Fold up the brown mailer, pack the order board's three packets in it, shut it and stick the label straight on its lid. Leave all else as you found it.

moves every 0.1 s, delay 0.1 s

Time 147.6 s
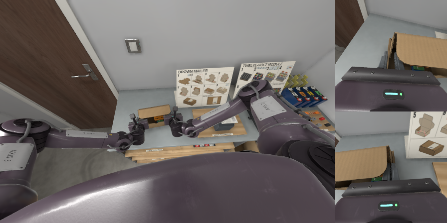C558 R500662351484556581598503518002e576574313 L449662340483557580597497523018e393575276 E488558

L497489482499500500500
L489489482496500499500
L482490484493500498500e471494471
L479493486489500498500e465501454
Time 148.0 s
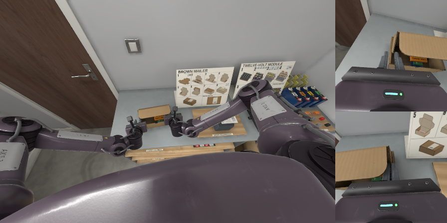C558 R500662351484556581598503518002e575574313 L447658333483560579597497523018e389570273 E488558

L477495489486500497532e468509445
L479492493487507499500e475502453
L488487499490519501500e481487469
L496484504492527502500e486478482
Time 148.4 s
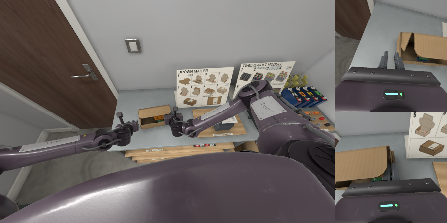C558 R500662352484556581598503518002e576574313 L438654328488573567598498519018e376571254 E488558

L499482505492531502540
L504481506492533503533
L510482508493534504500
L522484513497535506500
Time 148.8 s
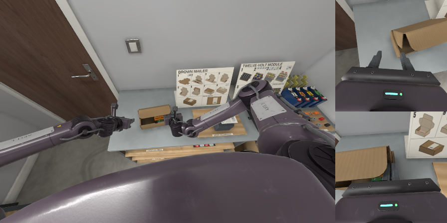C558 R500663352484556581598503518002e576574313 L438646331517581556595502468065e371560248 E488558

L535485519501537507500e512491534
L544486522503538508500
L547487523504538509500
L547490523505536509500
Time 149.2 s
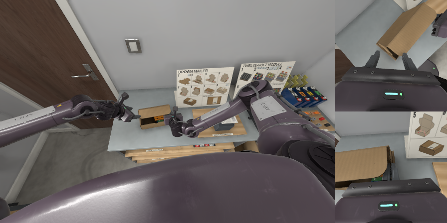C558 R500662351484556581598503517002e576574313 L451640338533584543568511427065e375557260 E488558

L544491522505534508500
L535499517504525506500
L523509511502513503500e523500523
L511511505
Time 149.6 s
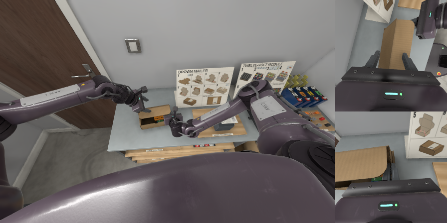C558 R500662351484556581598503518002e576574313 L469638347542586530524522405065e387555277 E488558

L503504502501501500500
hold
hold
hold
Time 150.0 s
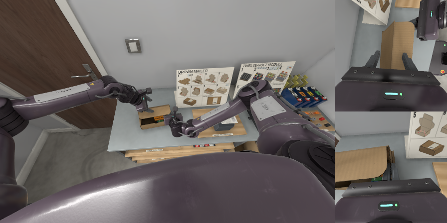C558 R500663351484556581598503518002e576574313 L472641349542586529519523405065e391556280 E488558

hold
L500505499499500500500
R500502500499500500516 L500511499498500500500
L501513499497500500500
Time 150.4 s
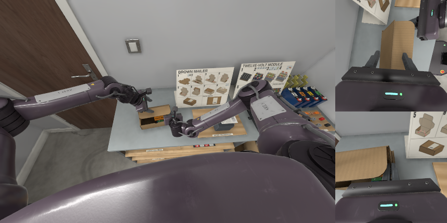C558 R500663351484556581598503517002e576574313 L472643349542586528520521404065e392557280 E488558

R501501499 L501511499498501499500
R503498495 L500507499
R504493489 L500502498500500500500
R506488485
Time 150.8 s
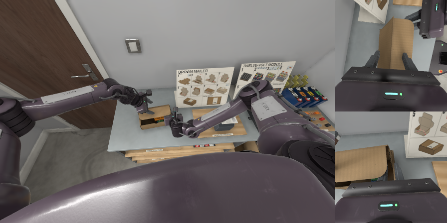C558 R501662349484557581598503517018e576574312 L472646348543586526519519404065e392559280 E488558

R509487484
R516488486497500499500e524495491
R523491491492500498500e545498478
R526494495489500498500
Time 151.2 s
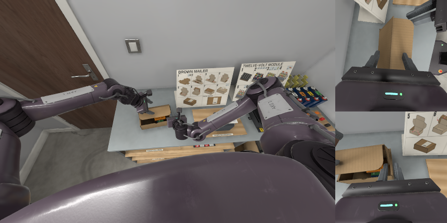C558 R506657344485560578598503518018e581570312 L472646348543586526519519404065e393559280 E488558

R525494498487499498500
R522501508486498499512
R517511524484495500500
R510519535481493502532e498498503
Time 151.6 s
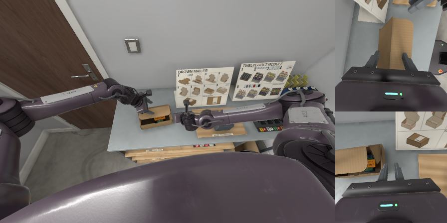C558 R516657347484575564598504519018e600570298 L472646348543587526519519404065e392559281 E488558

R504522542479493504500e484498516
R495521545479493505500e471503524
R481517543481494506500e458508529
R470512539484495506500e447510531
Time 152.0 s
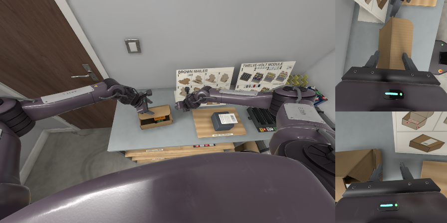C558 R516667365473589537595518526050e595570302 L472646348543587526519519404065e392559280 E488558

R465509535487496505500e440509529
R463509530489497505540e433506526
R464515520491498504540
R467522510493499503540
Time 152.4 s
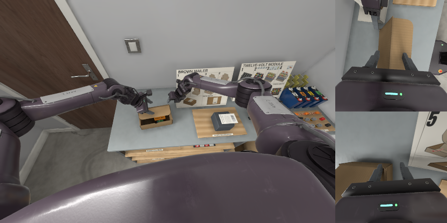C558 R501672380464592517591531526050e571573314 L472646348543587526519519404065e392558280 E488558

R476525499497500501540
R486519494500500500538 L500500499
R496511493
hold
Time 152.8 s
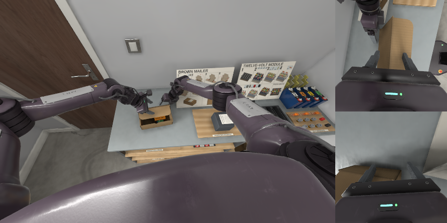C558 R491681380462592512591534526090e551579315 L472646348543586526519519404065e393558280 E488558

hold
hold
hold
hold
hold
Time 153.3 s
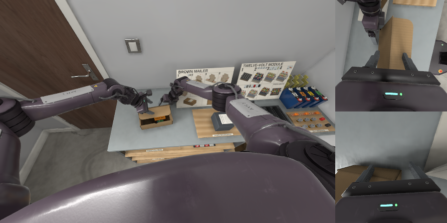C558 R491681380462592513591534526100e551579315 L472646348543587526519519404065e393558280 E488558

hold
R501498498
hold
R501498498
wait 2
R502499495
R502499492e504498501 L500501498500500500492
R501499493 L501506494496500499500
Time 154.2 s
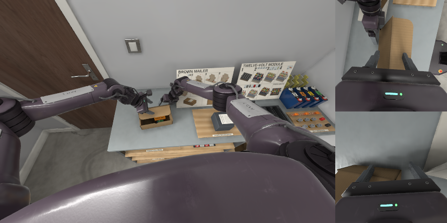C558 R492681379462592513591534526100e554579315 L472646348543586526519519404065e393559280 E488558

L502511491493499499490
L502514492492499499500
L501514496493500499500
R501499498 L501514498495500499500
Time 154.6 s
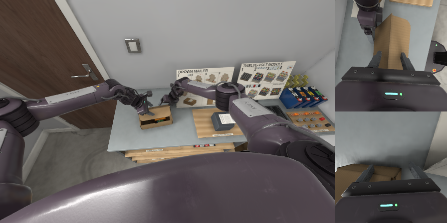C558 R492681378462592513591534526100e554578315 L472650346544588519520510403055e394560281 E488558

L500513499496500499497
L500512500
L500510502500500500496
L500509502504500501500
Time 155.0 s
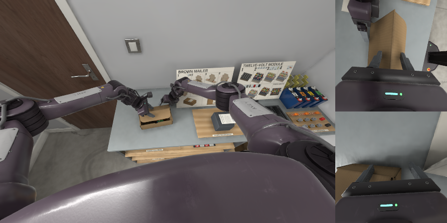C558 R492681378462592513591534526100e554578315 L472656345546588512520503402050e398563283 E488558

L500509501508500502492
L500509500510500502500e496503496
L500508499509500502500
L500508499509500502500
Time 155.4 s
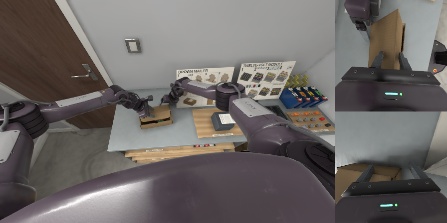C558 R492681379462592513591534525100e554578315 L473659346544587520519513403043e396565282 E488558

L500509499510500502500
L500509498510499502500
L500509497510499502504
L501509497510500502500
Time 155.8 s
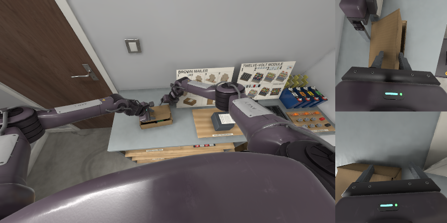C558 R492681379462592513591534525100e554578315 L473662345542585532519526405043e394567279 E488558

L501510496510500502507
L501510497509500502500
L500510496508500501503
L500507497501499500500
